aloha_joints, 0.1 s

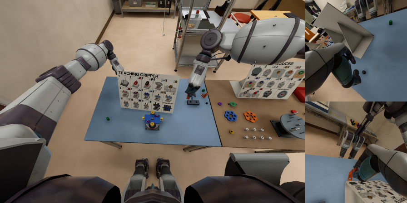R joints 103 58 -111 115 128 -79 -101, 424 -213 275, -7 2 -100, -85 52 7, 0, tips 21 43 153, 24 70 155, 9 55 79. L joints 69 28 -67 43 98 -98 -122, 727 276 71, -1 -1 -100, 68 73 -1, 13, tips 24 -35 133, 26 -82 135, 9 -54 93. Torso joints 565. Base. Head 0 60. Camera 98 -1 748, 50 0 -87, 0 -100 0
[1.204, 0.488, -1.163, 0.747, 1.716, -1.706, -2.131, 0.11, 0.024, -0.035, 0.133, 0.026, -0.082, 0.135, 0.009, -0.054, 0.093, 1.806, 1.005, -1.941, 2.008, 2.228, -1.384, -1.755, 0.00, 0.021, 0.043, 0.153, 0.024, 0.070, 0.155, 0.009, 0.055, 0.079, 0.565, 0.000, 0.000, 0.000, -0.001, 1.051]

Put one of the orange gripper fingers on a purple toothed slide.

[1.207, 0.488, -1.162, 0.745, 1.715, -1.706, -2.133, 0.11, 0.024, -0.034, 0.133, 0.026, -0.081, 0.135, 0.009, -0.055, 0.093, 1.789, 0.951, -1.950, 2.098, 2.199, -1.344, -1.720, 0.00, 0.023, 0.060, 0.147, 0.027, 0.052, 0.148, 0.009, 0.055, 0.079, 0.565, 0.000, 0.000, 0.000, -0.001, 1.051]
